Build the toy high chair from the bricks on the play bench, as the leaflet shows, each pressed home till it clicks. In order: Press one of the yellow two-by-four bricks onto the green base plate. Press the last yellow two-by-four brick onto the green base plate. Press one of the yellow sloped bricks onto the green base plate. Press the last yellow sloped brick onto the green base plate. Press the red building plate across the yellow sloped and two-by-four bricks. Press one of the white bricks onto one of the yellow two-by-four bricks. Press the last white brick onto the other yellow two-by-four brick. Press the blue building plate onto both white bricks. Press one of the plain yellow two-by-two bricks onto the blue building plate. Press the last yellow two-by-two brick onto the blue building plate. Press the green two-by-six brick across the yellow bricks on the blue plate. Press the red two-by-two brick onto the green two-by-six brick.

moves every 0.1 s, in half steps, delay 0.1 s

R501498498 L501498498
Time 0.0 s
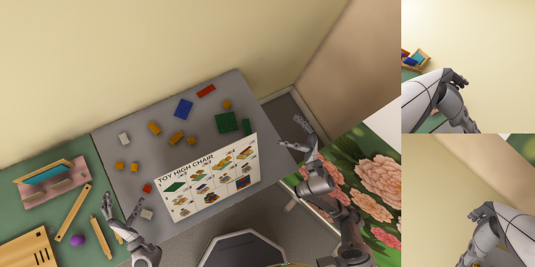C571 R597767346418502557556493582104t509490633i525612635m507613635r489613631e674832265 L444773281508509599594532490104t509510633i525388635m507387635r489387631e459818152

R501496498 L501496498
R501488498e500490500 L501488498e499490502
R501478498e500478497 L501476498e502478501
R502466497e500466497 L504464498e502468501
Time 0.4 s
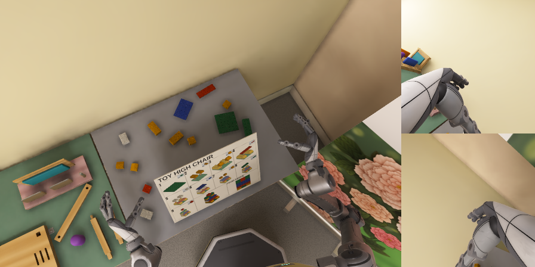C571 R596765346418502557556493582104t509490633i525612635m507613635r489613631e674832266 L444771281508509599594532490104t509510633i525388635m507387635r489387631e458817152

R502458497e500460500 L504458498e499460502
R503450500e501454506 L501450498e493454502
R503444500e499452512 L501444498e489450504
R501450498e500456507 L501448498e492454504
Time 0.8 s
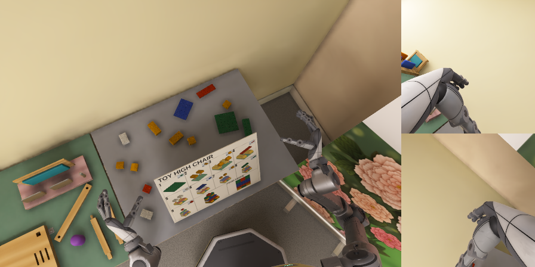C571 R597756346418502557556493582104t509490633i525612635m507613635r489613631e674823266 L444762281508509599594532490104t509510633i525388635m507387635r489387631e458809152

R501454498e499458502 L501454498e498458503
R502456497e498458499 L502456497e502458501
R502458497e500458497 L502458497e502460501
R502458497e500458500 L502456497e500460503
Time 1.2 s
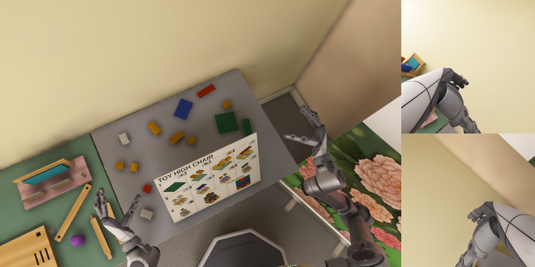C571 R597746345418503557556493582104t509490633i525612635m507613635r489613631e674814267 L444752281508509599594532490104t509510633i525388635m507387635r489387631e457799153

R503458500e500460500 L501458498e500460503
R501456498e499458502 L503456500e498458503
R501458498e500458500 L503458500e499458502
R501456498e500458500 L501456498e499458502
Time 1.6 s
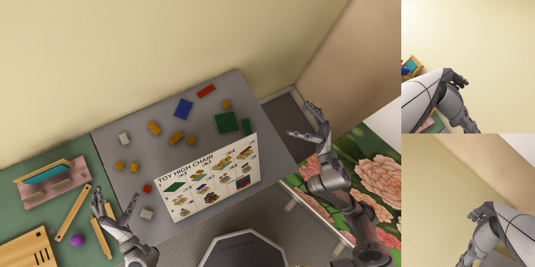C571 R596737346418502557556493582104t509490633i525612635m507613635r489613631e674805267 L444744281508509599594532490104t509510633i525388635m507387635r489387631e457791153

R503458500e500458497 L501458498e502460501
R502454497e500456500 L502454497e499458502
R502456497e500458500 L502454497e499458502
R502458497e500458500 L502456497e499458502
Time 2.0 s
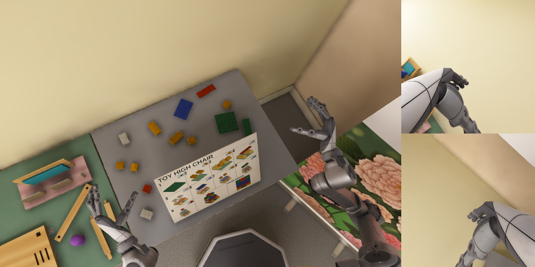C571 R596728345418502557556493582104t509490633i525612635m507613635r489613631e674796267 L444735281508509599594532490104t509510633i525388635m507387635r489387631e457782153

R501460498e500460497 L501460498e502460501
R501458498e498458499 L501458498e500460503
R503458500e498458499 L503456500e500460503
R504456498e501458498 L504456498e500458503
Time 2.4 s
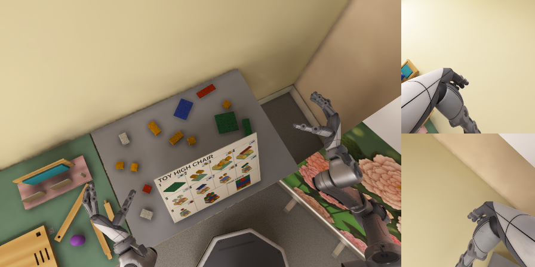C571 R596720346418503557556493582104t509490633i525612635m507613635r489613631e674787267 L444726281508509599594532490104t509510633i525388635m507387635r489387631e457773152

R502460497e501460496 L502460497e503460500
R502470497e501464488 L502468497e508466499
R501482498e500478490 L501480498e507480500
Le502492501
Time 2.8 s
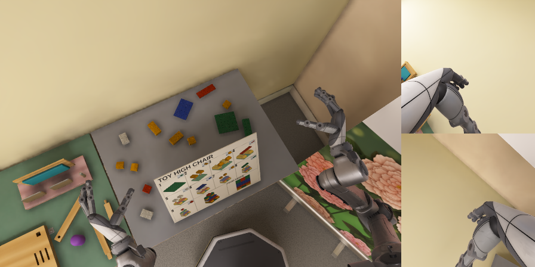C571 R597713345418503557556493582104t509490633i525612635m507613635r489613631e674779266 L444719281508509599594532490104t509510633i525388635m507387635r489387631e458765152

hold
hold
hold
hold
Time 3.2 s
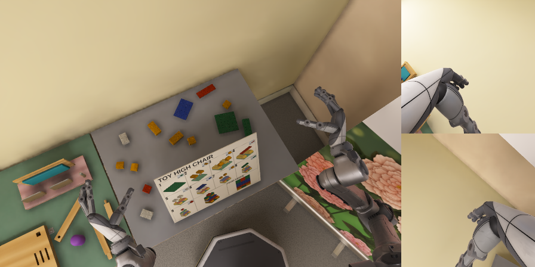C571 R596713346418503557556493582104t509490633i525612635m507613635r489613631e674778265 L444719281508509599594532490104t509510633i525388635m507387635r489387631e459764152

B500500502
B500500512
B500500529
B500500547
B500500557
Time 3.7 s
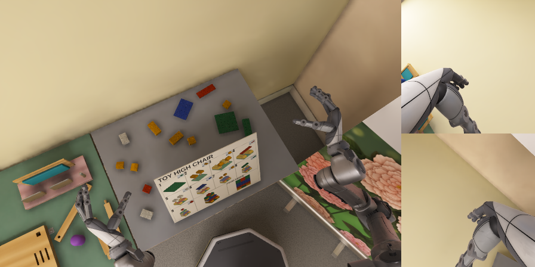C571 R591713346415502553553493584104t509490633i525612635m507613635r489613631e671778269 L441719276504509600595532493104t509510633i525388635m507387635r489387631e460764147

B500500559
B500500551
R504498499 B500500537
B500500518
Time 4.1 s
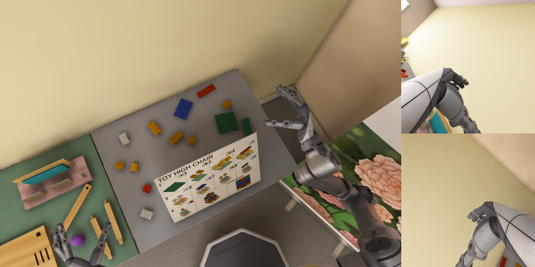C571 R565712345408502539539493592104t509490633i525612635m507613635r489613631e657778282 L429719252488509599594532508104t509510633i525388635m507387635r489387631e469764128

B504500505
B512500499
B523500499
B532500500
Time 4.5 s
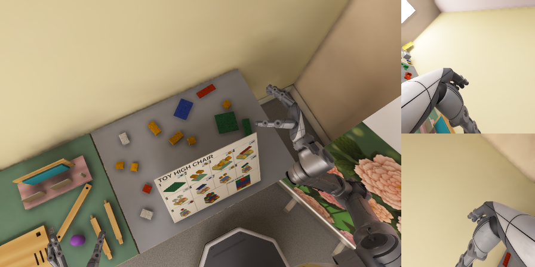C571 R560712346407502536536493593104t509490633i525612635m507613635r489613631e653778286 L427718248485509598594532512104t509510633i525388635m507387635r489387631e470764127

B541499500
B548499500
B554499500
B558500500
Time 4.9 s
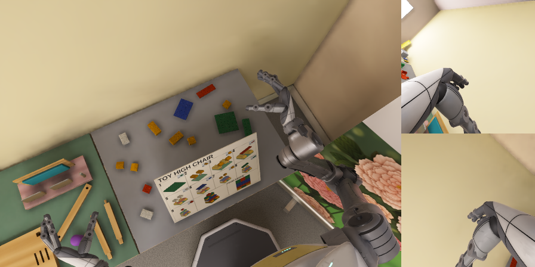C571 R552712361407502536536493593104t509490633i525612635m507613635r489613631e646778301 L419719263485509598594532512104t509510633i525388635m507387635r489387631e462764141

B561500500
B563499500
B564499500
B562499500
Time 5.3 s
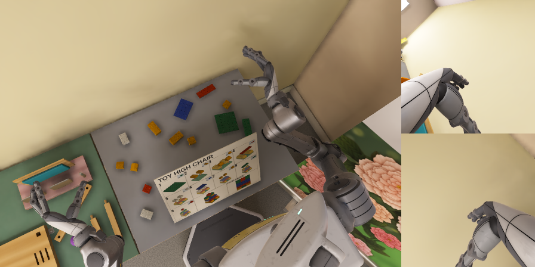C571 R541712384407503536536493593104t509490633i525612635m507613635r489613631e635778324 L408719286485509598594532512104t509510633i525388635m507387635r489387631e451764164

B558500500
B553499500
B547499499
B540499500
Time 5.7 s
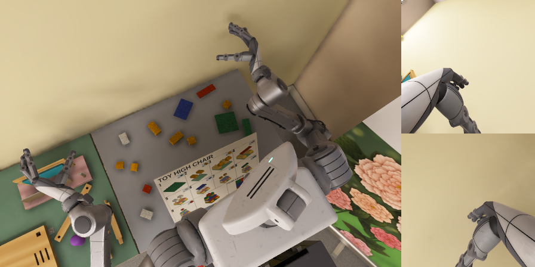C571 R530713406407503536536493593104t509490633i525612635m507613635r489613631e624778346 L397719309485509598594532511104t509510633i525388635m507387635r489387631e441764186

B532500500
B523500500
B513500500
hold
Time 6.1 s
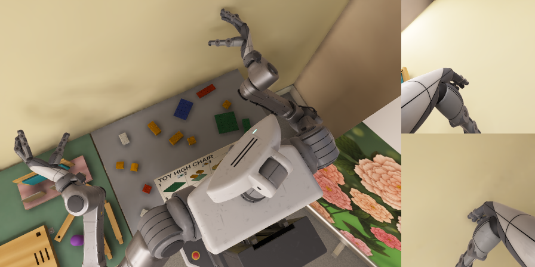C571 R524713419407503536536493593104t509490633i525612635m507613635r489613631e618778358 L391719321485509598594532511104t509510633i525388635m507387635r489387631e435764198

hold
L505496496
hold
hold
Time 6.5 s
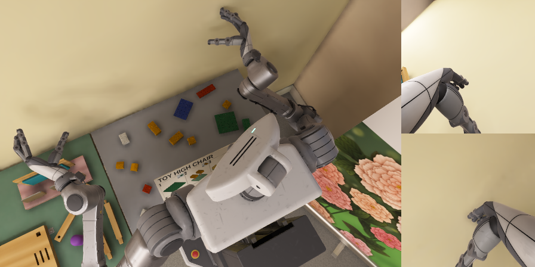C571 R524712419407502536536493593104t509490633i525612635m507613635r489613631e618778359 L391718321485509598594532512104t509510633i525388635m507387635r489387631e434764199

hold
hold
hold
hold
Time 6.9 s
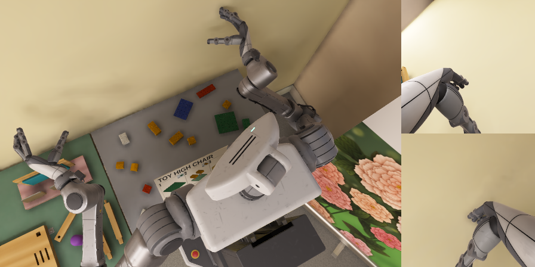C571 R524712420407502536536493593104t509490633i525612635m507613635r489613631e617778359 L390719322485509598594532512104t509510633i525388635m507387635r489387631e434764200

hold
hold
Li499500500m500505500r500501500
Li496500500m499530495r499519501
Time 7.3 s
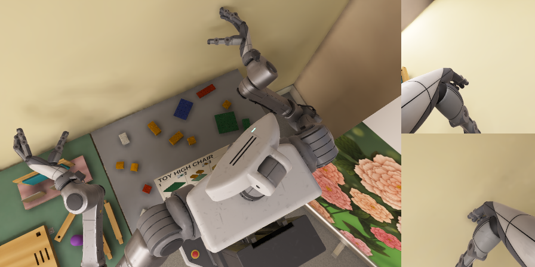C571 R524712420407502536536493593104t509490633i525612635m507613635r489613631e617778359 L390718322485509598594532512104t509510633i525388635m507387635r489387631e434764200

Li494500500m499557473r499551488
Li493500500m500553455r500565456
Lm501529455r501544447
Lm501508475r502515461
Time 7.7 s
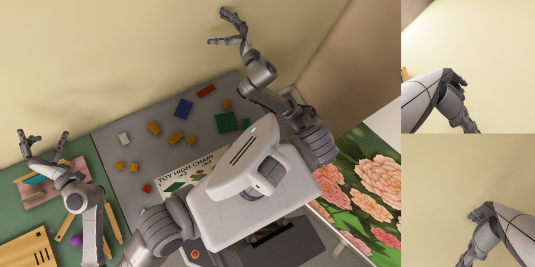C571 R524712420407502536536493593104t509490633i525612635m507613635r489613631e617778359 L390718322485509598594532512078t509510633i519388635m505445607r488443614e434764200

hold
Lm500501496r501500493
Lr500499495
hold
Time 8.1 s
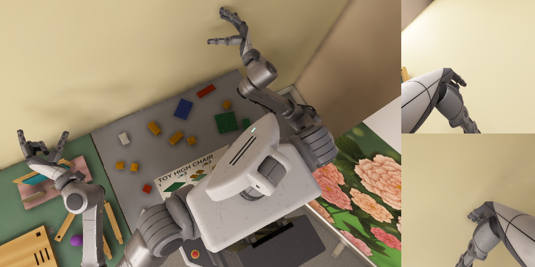C571 R524712420407502536536493593104t509490633i525612635m507613635r489613631e617778359 L390718322485509598594532512074t509510633i516388634m506453582r490457575e434764200

L508502501t501495501i500508502
L522516510499502498500t501492501i500510502
L537534522496504498500t502490501i500508501
L550556528489510496500t502491500i500504500e512514505
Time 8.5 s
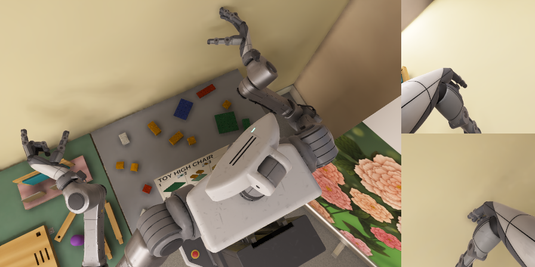C571 R524712420407502536536493593104t509490633i525612635m507613635r489613631e617778359 L392720323485510598594531511065t509505634i516395636m507453580r489456571e435765201

L557572533485516494500t501497500i500503500e506500495
L560580533481520493500t501498500i500504500
L558582535475524492500i500501500
L557582536474526494500t500486500i500512501m500500498r500500498e466470494
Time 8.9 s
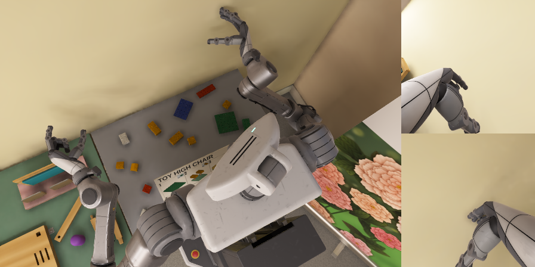C571 R524712420407502536536493593104t509490633i525612635m507613635r489613631e617778359 L403735330495519598596529499055t511498634i517401636m507453580r489456571e437767201

L557582536472526495500t500500499i500501500m500499500r499500500e454464502
L557580536469526495500t500496500i500504500r499500500e448462510
L555576534471526496500t499505500i500495499m500500501r500500501e440460519
L554576536470528499500e436460530
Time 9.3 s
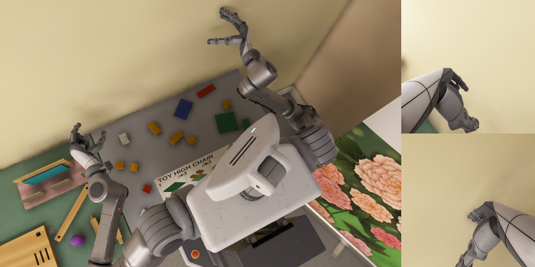C571 R524712420407502536536493593104t509490633i525612635m507613635r489613631e617778359 L416753338513538592595522477048t511493634i517406636m507453580r489456571e430762201

L552578534469528500500e434462540
L551576535469528500500e436466551
L554576536469526503500e438474560
L555576537470526505500
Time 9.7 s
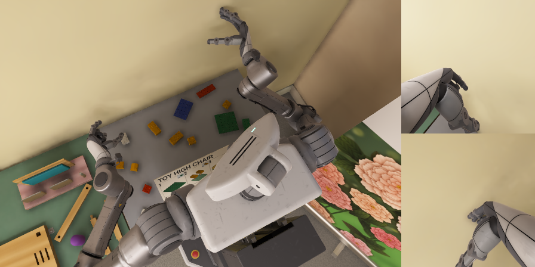C571 R524712420407503536536493593104t509490633i525612635m507613635r489613631e617778359 L428770345530555578589515456051t511495634i516402636m507453580r489456571e419756209

L556578539470528507500
L556580539471528509500
L558582537474526509500
L559582539475524508500e484518587
